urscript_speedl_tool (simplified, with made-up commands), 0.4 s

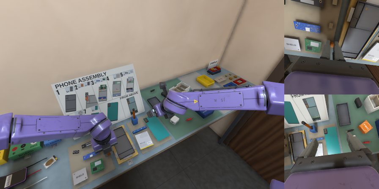R 79 497 441, -19 82 54, 89 -8 44, 94. L -156 615 291, 0 100 0, 88 0 47, 14. Base. Camera 1449, 0 66 75, 100 0 0

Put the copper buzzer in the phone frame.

right: speedl(in_tool([0.000, 0.000, 0.000, 0.00, 0.00, 0.00]), a=5)
right: rq_move(0)
left: speedl(in_tool([0.130, 0.083, -0.008, 0.00, 0.00, 0.00]), a=5)
left: rq_move(225)
set_base([0.000, 0.000, 0.000])
